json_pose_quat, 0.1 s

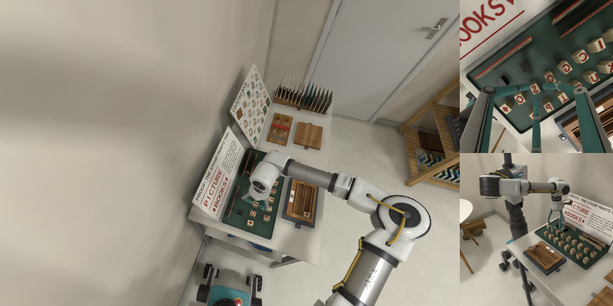R 508 -46 52, 6 -2 -100, 31 -95 3, 33, tips 0 -23 199, 20 11 200, -20 12 200. Camera 185 9 937, 53 11 -84, 20 -98 0
{"arm": {"position": [0.508, -0.046, 0.052], "rotation": [0.012, 0.987, 0.155, 0.028], "gripper": 0.033, "thumb": [0.000, -0.023, 0.199], "index": [0.020, 0.011, 0.200], "middle": [-0.020, 0.012, 0.200]}}

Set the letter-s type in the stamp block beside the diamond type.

{"arm": {"position": [0.509, -0.046, 0.047], "rotation": [0.012, 0.988, 0.151, 0.028]}}
